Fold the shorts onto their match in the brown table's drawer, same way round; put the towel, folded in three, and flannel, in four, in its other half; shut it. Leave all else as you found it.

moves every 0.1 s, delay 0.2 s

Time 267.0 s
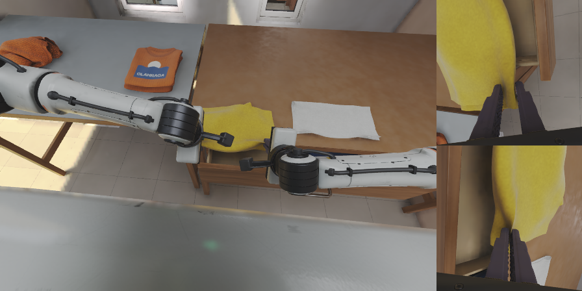C561 R539629325506574567506433574004e608564275 L486628322503594534492534406029e411549304 E506560

L515508481484500501500e517503505
L514513484486500501500e516505504
L511516489489500501500
L506511493493500500500
hold
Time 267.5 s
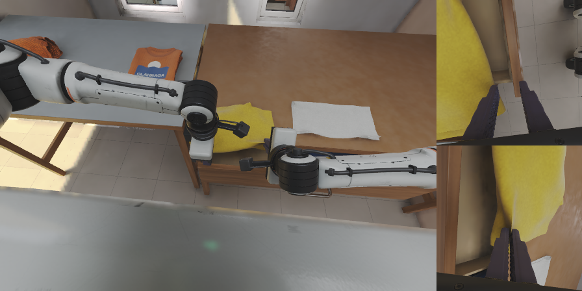C561 R539629325506574567506433574004e608564275 L493633312500600506491506401034e420552306 E506560

L500500500500500500500
hold
L500501500500500500496
L500508500499500500500
L501516500499501501495
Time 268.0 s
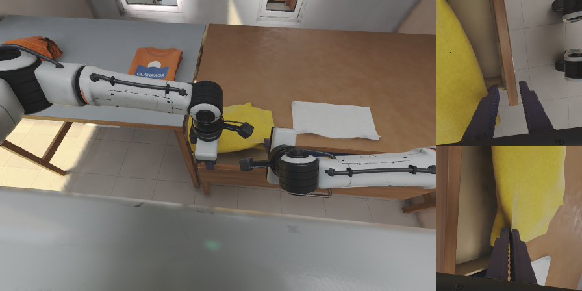C561 R539629325506574567506433574004e608564275 L494635311500600502491502400034e421552306 E506560

L502520500499501501500
L501520500
L500516499
L500511500
L500506500
